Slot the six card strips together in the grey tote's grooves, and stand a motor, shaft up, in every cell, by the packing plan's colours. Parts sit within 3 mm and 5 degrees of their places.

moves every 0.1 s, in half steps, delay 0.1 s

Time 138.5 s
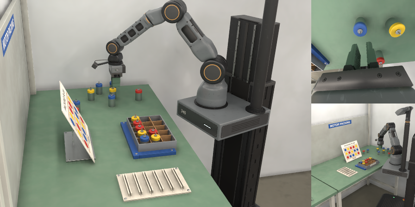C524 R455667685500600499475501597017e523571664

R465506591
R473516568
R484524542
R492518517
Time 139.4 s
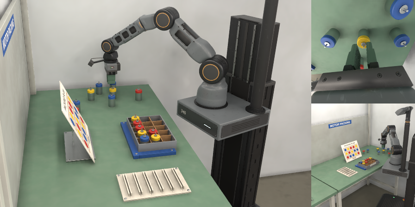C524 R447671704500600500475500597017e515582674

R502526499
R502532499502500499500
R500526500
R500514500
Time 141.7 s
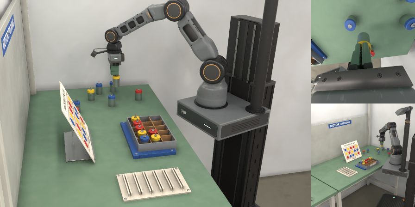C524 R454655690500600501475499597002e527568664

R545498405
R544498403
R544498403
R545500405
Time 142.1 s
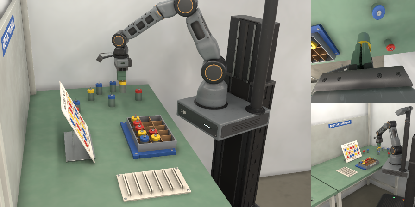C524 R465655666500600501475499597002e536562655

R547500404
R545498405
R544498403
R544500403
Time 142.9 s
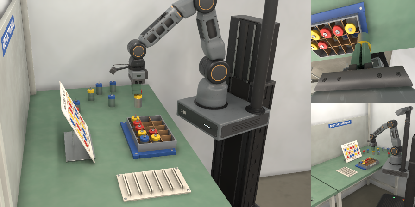C524 R486655625500600501475499597002e551556644

R544504403
R543516409
R537528422
R523540448
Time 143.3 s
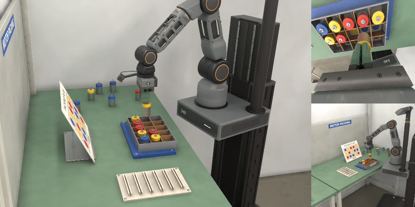C524 R496656604499600501475499597002e553556639

R511544476
R503528493
hold
R500500500
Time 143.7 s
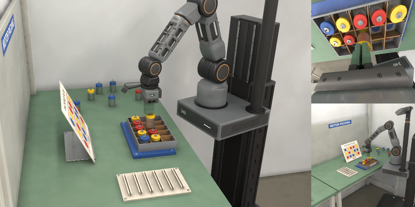C524 R499664597500600500475500597002e549558634

hold
hold
hold
R500510500
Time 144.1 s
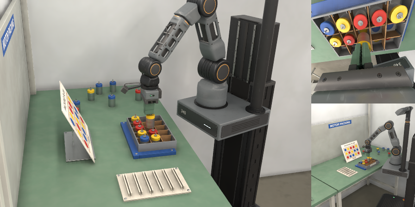C524 R499664597500600500475500597002e549558634

R500524500
R500532500
R500536500
R500538500
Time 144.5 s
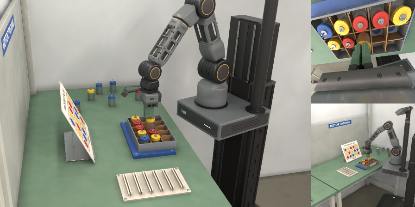C524 R499669597500600500475500597002e546560632

R500536500
R500526500
R502516499500500500515
hold
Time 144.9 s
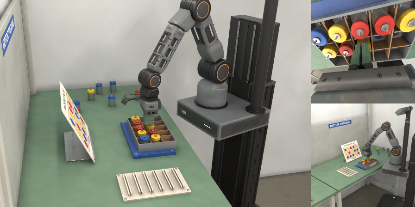C524 R499677597500600500475500597002e542562629

R501502502
hold
hold
R500500500
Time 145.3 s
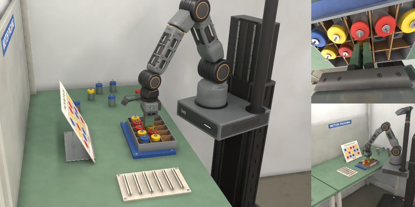C524 R499678597500600500475500597010e541563629

hold
hold
R498474501
R494452509
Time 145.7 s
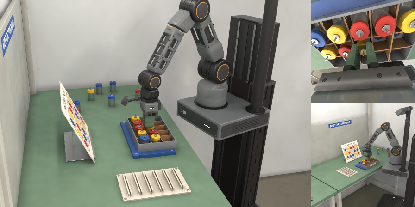C524 R499677597500600500475500597017e541563628

R480452535
R463466560
R451482578
R447492586
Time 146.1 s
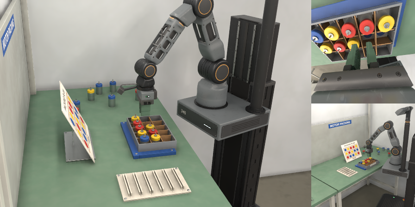C524 R493668606500600500475500597017e545559635

R445498590
R444502593
R444502593
R446502592
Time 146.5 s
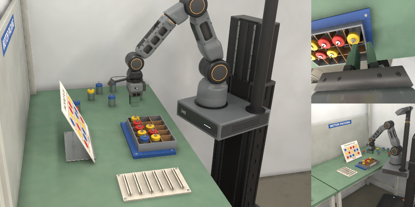C524 R481667626500600500475500597017e541560641

R444502593
R444502593
R444502593
R444502593
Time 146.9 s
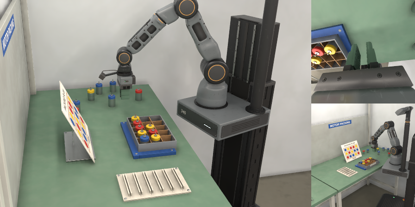C524 R469668646500600500475500597017e534563648

R444502593
R445502590
R445502590
R448506588
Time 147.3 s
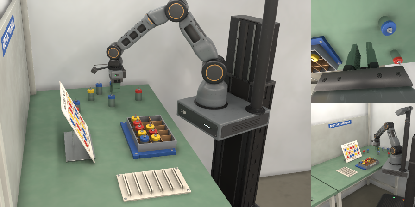C524 R456667666500600500475500597017e525568656

R461518567
R474526541
R488518518
R496506505
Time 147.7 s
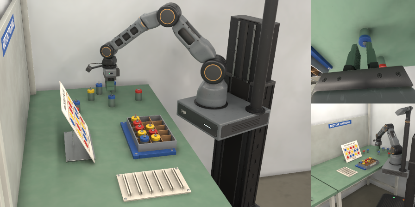C524 R449671679500600500475500597017e518575663

R500500500500498500500
hold
hold
R500514500
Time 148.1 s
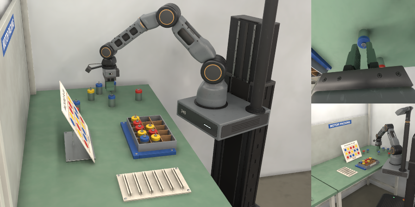C524 R449671679500600500474500597017e517576663

R503528501
R503534501
R500528500
R500516500
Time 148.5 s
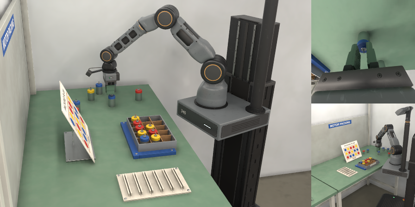C524 R449677679500600500474500597017e515578664

hold
hold
R500500500501502502483
hold
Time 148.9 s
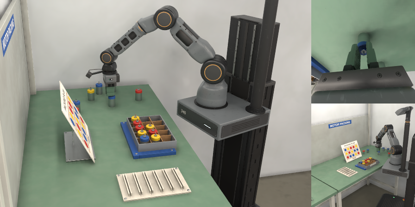C524 R449678679500600500474500597017e514579664

R500500500500500500500
hold
R500500500
hold
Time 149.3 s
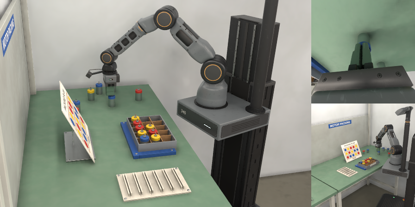C524 R449678679500600500475499597003e515579664

hold
hold
R500470500
R501440497
R507414488
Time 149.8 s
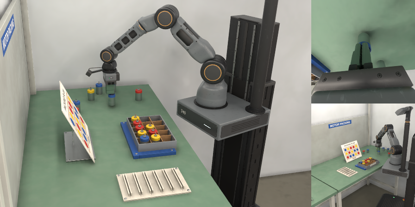C524 R449674679500600500475499597002e515578663

R517408474
R532422450
R546448428
R553474417
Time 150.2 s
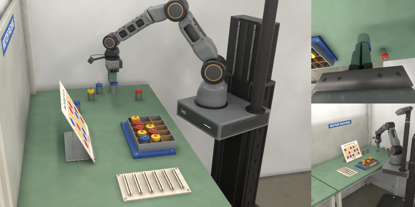C524 R453658673499600500475499597002e525568659

R557490412
R559498408
R559498408
R558498411
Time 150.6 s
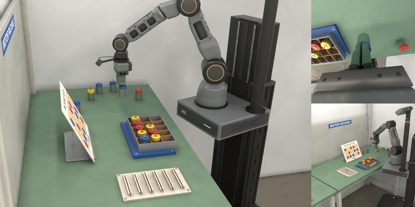C524 R467655652499600501475499597002e537561651

R558500411
R559500408
R559500408
R559500408
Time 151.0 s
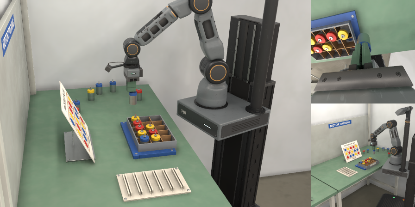C524 R479655634499600501475499597002e547558646

R557502409
R556514415
R548528425
R532542450
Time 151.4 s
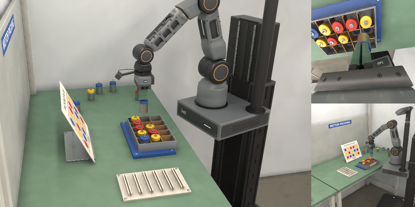C524 R493657613499600501475499597002e553556642

R516546477
R506530494
hold
hold
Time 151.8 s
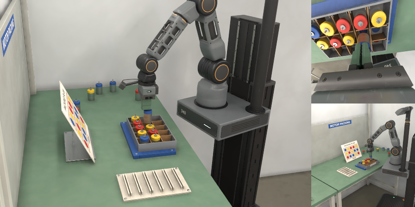C524 R496665608500600500475500597002e549558638

hold
R500510500
R502522499
R502532499
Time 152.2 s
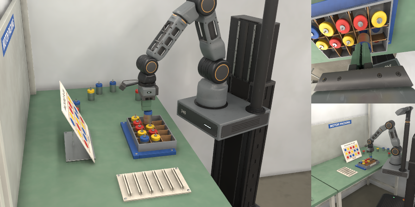C524 R496666608500600500475500597002e549558638

R500538500
R500540500
R500536500
R500524500
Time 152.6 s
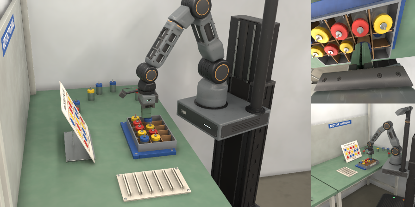C524 R496675608500600500475500597002e543560635

R500514500500500500516
R500506500
hold
hold
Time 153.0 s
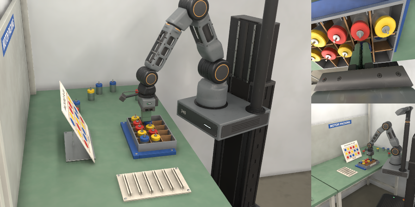C524 R496678608500600500475500597008e541562633

hold
hold
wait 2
R497474502500494500500
R490452507500488500500
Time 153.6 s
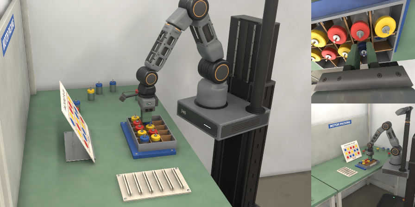C524 R496677608500600500474500597018e541562633

R471452517500478500500
R451468528502468499500
R438482534502464499500
R435492539500462500500
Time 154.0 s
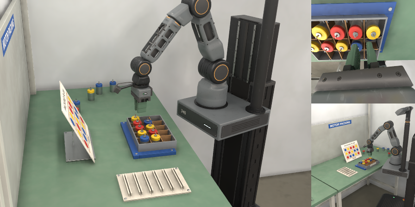C524 R488668612500600501456499590018e543560637

R433498540500462500500
R435502539500462500500
R433502537500462500500
R436500538501462502500
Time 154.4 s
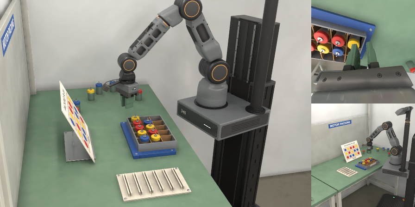C524 R473668621500600500432500573018e535563639

R435500539501462502500
R435502539500462500500
R433502537500462500500
R433500537501462502500
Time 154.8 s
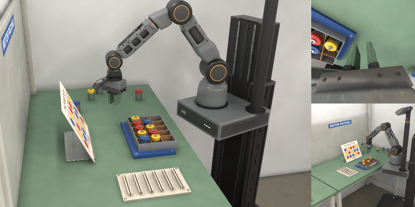C524 R459668629500600500414500550018e526568641

R436500538501462502500
R436502538500462500500
R433502537500462500500
R433500537500462500500
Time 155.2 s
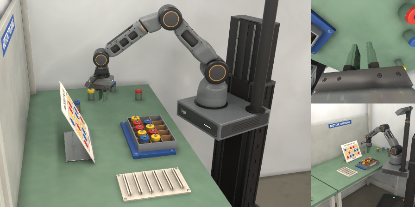C524 R446668637500600501404500527018e517575644

R435500539501462502500
R435500539501462502500
R436502538500464500500
R435502536500462500500
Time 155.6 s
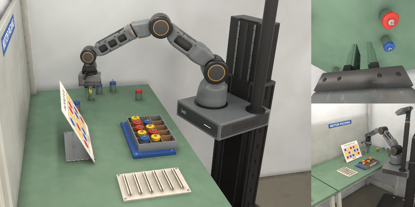C524 R429667646500600501400500494018e508585648

R433502537500462500500
R435504536501464502500
R446516531499468503500
R462524523498476501500
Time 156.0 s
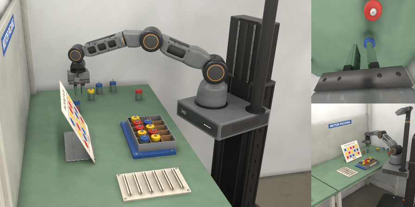C524 R416668653500600501405500469018e499601652

R481516511500486500500
R494504502501496502500
hold
R500500500
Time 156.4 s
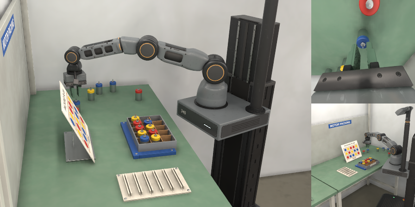C524 R411671656499600501409500458018e495611653

R498502501
R502512499
R504524499
R502528499
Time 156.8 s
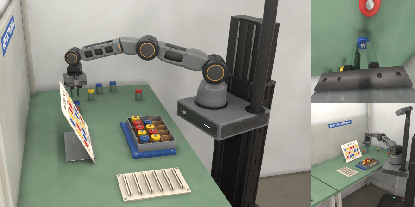C524 R411673656499600501409499458018e495611653

R500526500
R500516500
hold
hold
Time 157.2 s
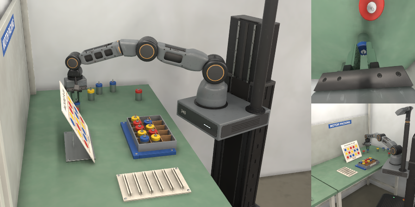C524 R412678656499600501409499458018e495612653

R500500500500500500482
hold
hold
hold
hold
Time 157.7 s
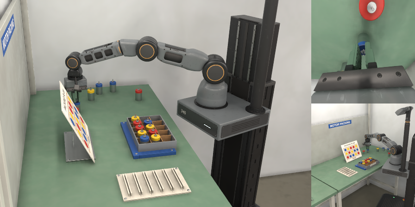C524 R412678656499600501409499458008e495612653

hold
hold
hold
R500472500
R502444499500502500500
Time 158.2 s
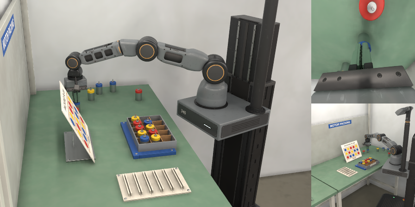C524 R412677656499600501409500458002e495612653

R511420495500508500500
R524412489500516500500
R547422476500518500500
R570446465500518500500
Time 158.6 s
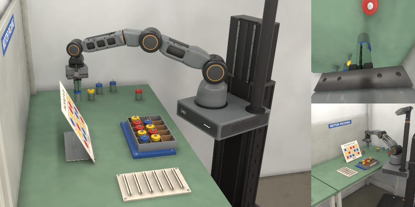C524 R415660654499600501406499466002e498602652

R586472459500520500500
R590488459499520498500
R592496458499520498500
R591498456500520500500
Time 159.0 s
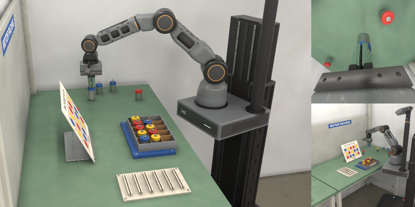C524 R435655645499600500402499480002e512579649

R591498456502520499500
R592498458501520497500
R594498457499520498500
R594498457500520500500
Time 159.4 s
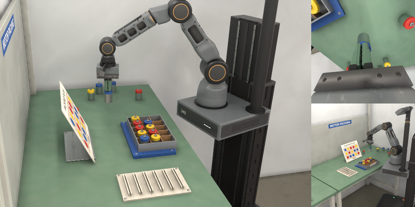C524 R455655636499600501400499496002e527567645

R591498456500520500500
R589498457499518498500
R591500456499518498500
R591502456500520500500
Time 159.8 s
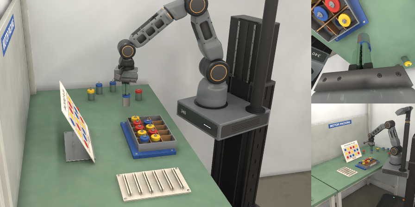C524 R476655627499600500401499511002e542559644

R584514461500520500500
R572528467501516497500
R545540477501512497500
R519542489
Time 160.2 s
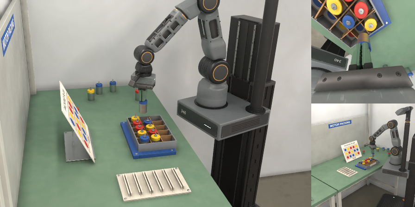C524 R493660619499600501403499524002e553556643

R505526497500502500500
R500506500500502500500
R500498500
hold
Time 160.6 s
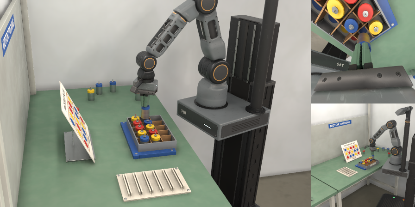C524 R495665618499600501404499527002e550557642

R500500500
R500510500
R501522497
R501532497
R502536499
